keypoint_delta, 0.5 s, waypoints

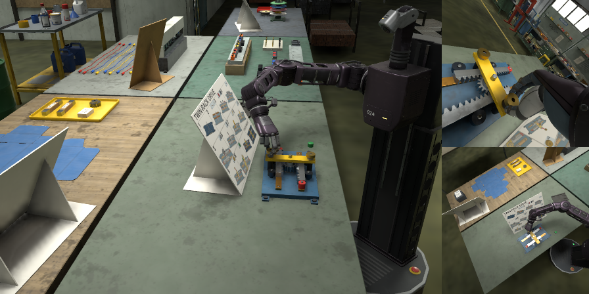R 155 645 1210, 5 100 -7, 38 -9 -92, 21, tips 12 21 104, 20 54 105, 6 55 105, -9 36 47, -18 35 42. Base. Camera 739, -1 46 89, 100 2 0

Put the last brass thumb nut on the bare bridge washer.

R500505500505499486494501514t503527490i498486495m499487494r500500500l500500500 B500500500
